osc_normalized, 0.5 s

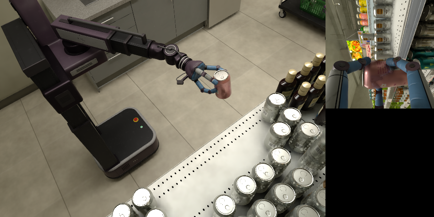R 370 -764 1345, 16 -99 -6, 48 13 -87, 62, tips 0 -32 145, 22 13 144, -53 28 146. Camera -87 -1208 2094, 24 53 -81, 81 -57 -13

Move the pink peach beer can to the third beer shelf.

[0.008, 0.002, 0.001, 0.000, 0.000, 0.000, 0.34, 0.000, 0.000, 0.000, 0.000, 0.000, 0.000, 0.000, 0.000, 0.000]
